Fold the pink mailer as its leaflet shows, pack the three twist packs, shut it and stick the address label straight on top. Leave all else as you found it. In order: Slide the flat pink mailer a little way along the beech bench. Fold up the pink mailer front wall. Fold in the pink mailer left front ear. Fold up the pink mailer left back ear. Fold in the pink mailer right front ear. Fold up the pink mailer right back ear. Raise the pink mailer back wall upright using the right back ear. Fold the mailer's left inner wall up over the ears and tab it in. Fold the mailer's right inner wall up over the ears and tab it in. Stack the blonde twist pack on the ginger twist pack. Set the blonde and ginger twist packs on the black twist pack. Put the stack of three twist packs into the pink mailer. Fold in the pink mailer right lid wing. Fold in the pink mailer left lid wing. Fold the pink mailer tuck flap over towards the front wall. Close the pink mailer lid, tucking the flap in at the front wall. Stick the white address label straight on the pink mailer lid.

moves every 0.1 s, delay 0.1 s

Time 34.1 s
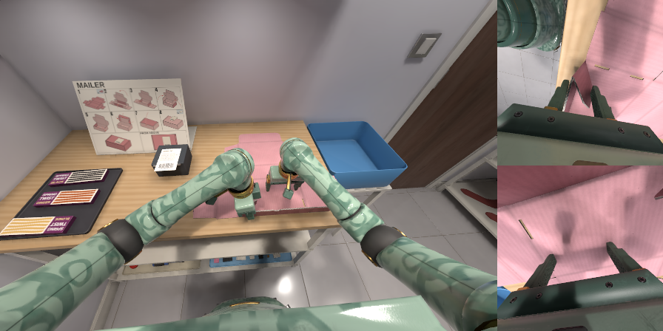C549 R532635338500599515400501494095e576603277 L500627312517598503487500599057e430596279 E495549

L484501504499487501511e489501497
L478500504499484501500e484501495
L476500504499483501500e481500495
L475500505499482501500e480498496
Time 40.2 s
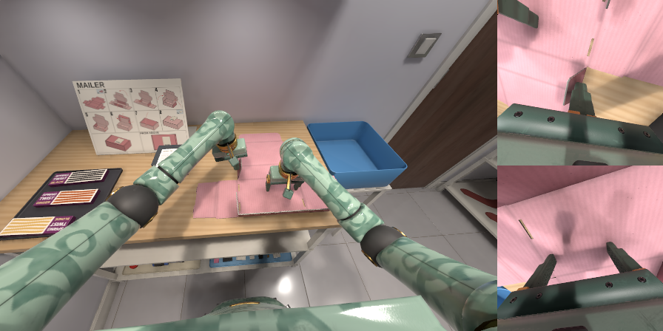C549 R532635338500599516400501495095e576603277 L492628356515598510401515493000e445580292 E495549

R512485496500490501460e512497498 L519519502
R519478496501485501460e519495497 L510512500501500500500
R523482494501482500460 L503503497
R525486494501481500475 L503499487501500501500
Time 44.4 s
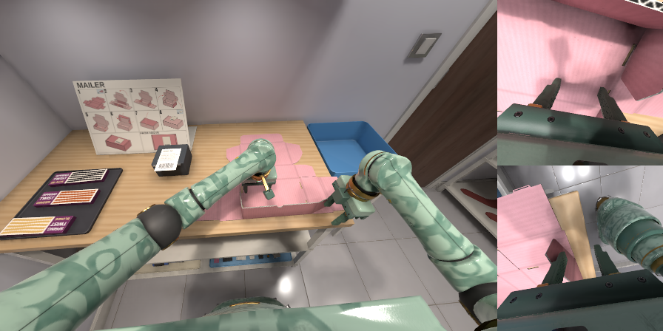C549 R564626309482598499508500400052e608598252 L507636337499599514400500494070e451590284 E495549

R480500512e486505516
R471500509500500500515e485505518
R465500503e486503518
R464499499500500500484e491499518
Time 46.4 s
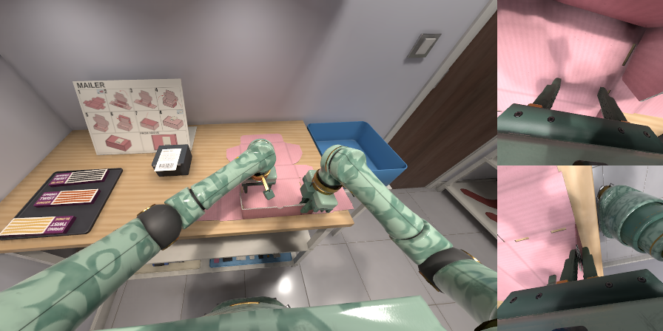C549 R544626312482598499508501400010e599599264 L507636337499599514400500494070e452590284 E495549

R502500500499504500500
R503501499499505500523
R503501500499506499500
R507501501499508499522
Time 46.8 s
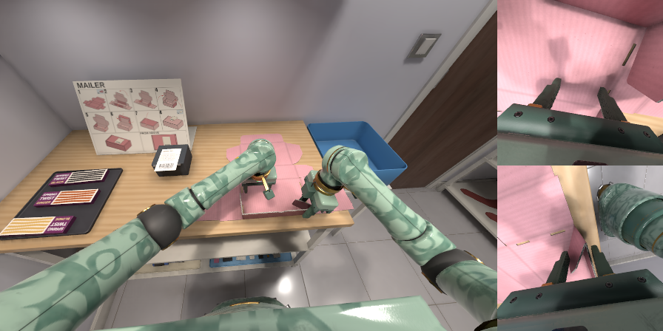C549 R545627312483599500500500400042e601599264 L507636337499599514400500494070e452590284 E495549

R513500504500511499500
R520500506499515499510e510498492
R523501507499517500500
R525501508499517499500
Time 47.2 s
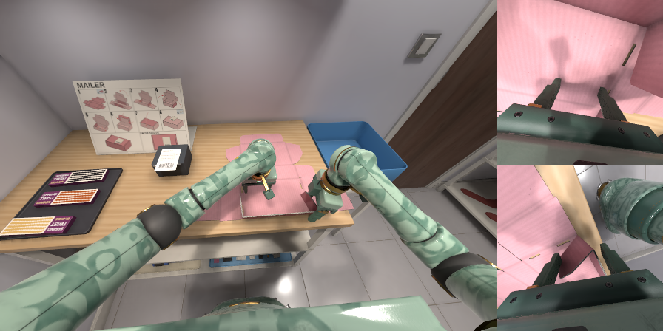C549 R552626313484599502480499402074e605597260 L507636337499599514400500494070e452590284 E495549

R526501510499518499500
R526501512499518499500
R523501513499518499500e506496497
R518501517499518499460e501498502
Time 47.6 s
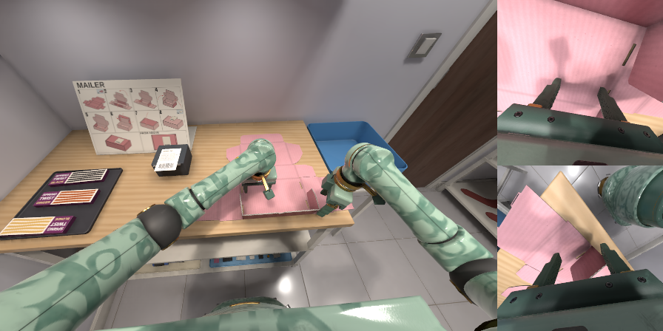C549 R563626318486599505455498411074e609595258 L507636337499599514400500494070e451590284 E495549

R512502522499518499460e496500509
R508503525499517499460e492500514
R506503526499517499466e491500515
R506502527499518499500e490499516
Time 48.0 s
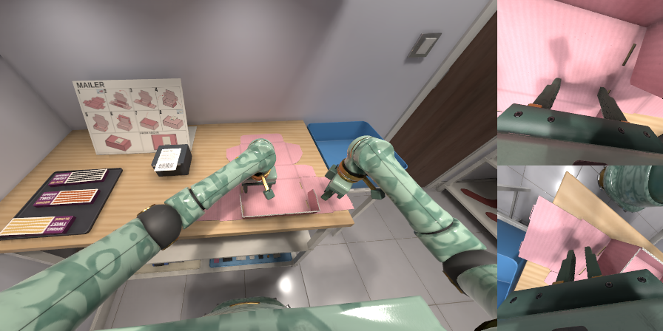C549 R567627328489599507433498426000e606594263 L507636337499599514400500494070e452590284 E495549

R505503527499518499500e489500516
R506503526500517498500e489500516
R506503526500517498500e488499515
R506502526500518499500e488498516
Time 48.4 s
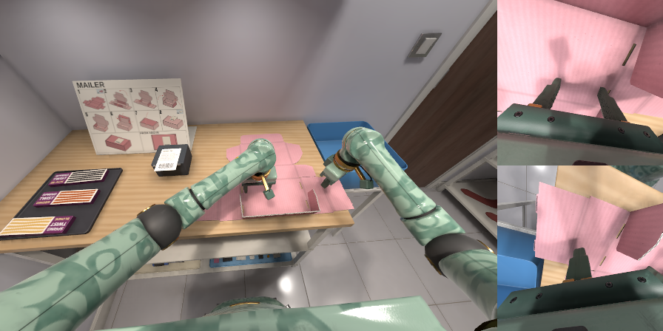C549 R570628339493599508416498446000e602594271 L507636337499599514400500494070e452590284 E495549

R505502526500518499500e487498517
R506503526499518499500
R506503527499518499500
R506503526500517499500
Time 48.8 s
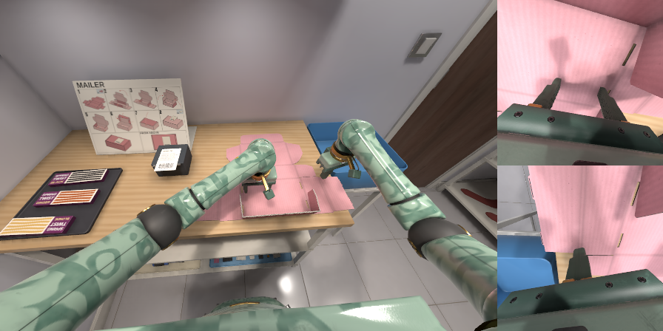C549 R572629350496600508404499471000e596592278 L507636337499599514400500494070e452590284 E495549

R506503525500517498500
R503508521500515499500
R500515514500510499500
R498517507
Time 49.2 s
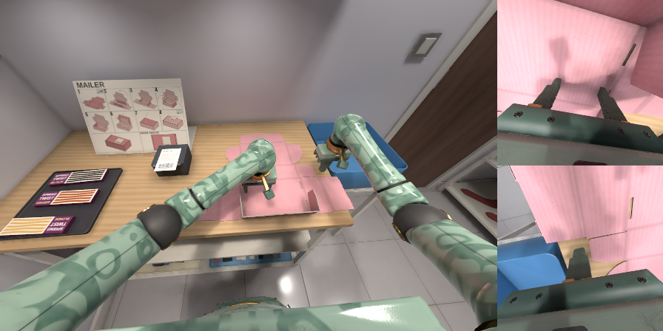C549 R574632358499600508400500492000e590591284 L507636337499599514400500494070e452590284 E495549

R497513503
R497509501
R497507500
R496506500
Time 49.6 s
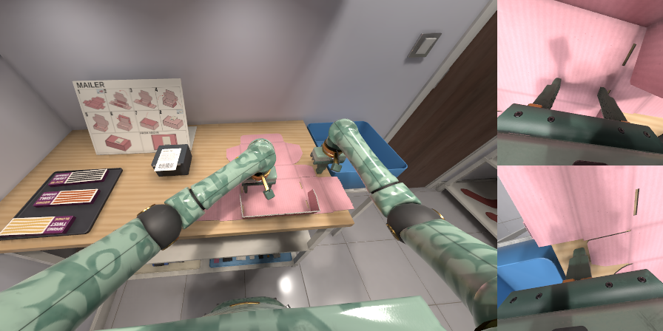C549 R573635359500600509400501493000e589591284 L507636337499599514400500494070e452590284 E495549

R493505500
R489505499
R487505499
R489505500
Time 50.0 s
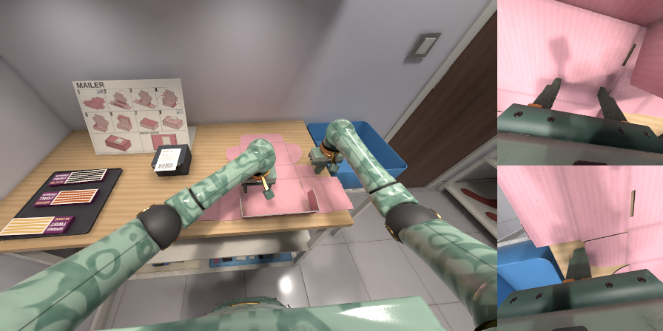C549 R571635359502600509400502493000e588592285 L507636337499599514400500494070e451590284 E495549

hold
hold
R494498502
R496492504
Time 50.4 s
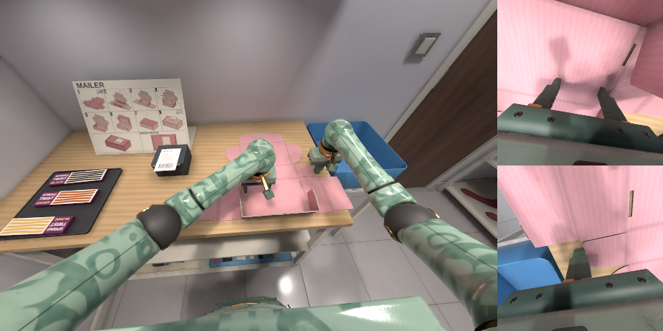C549 R571635359502600509400502493000e587592285 L507636337499599514400500494070e451590284 E495549

R496487504
R495486502 L499511499
R494487501
R493488501
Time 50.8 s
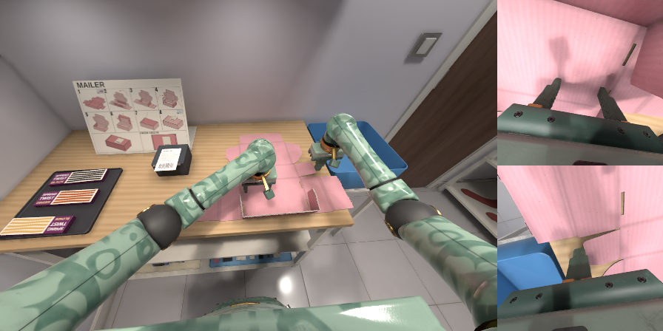C549 R570630359501600509400501493000e588590286 L507636337499599514400500493070e451590284 E495549

R492488501
R491489501
R493493501
hold
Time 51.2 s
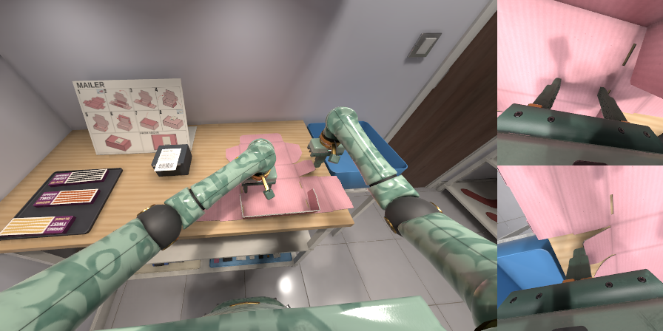C549 R568625359501600509400501493000e588589287 L507636337499599515400500493070e451590284 E495549

hold
hold
R506509502500500503500
R514518503500500505500
R514522503500501506500
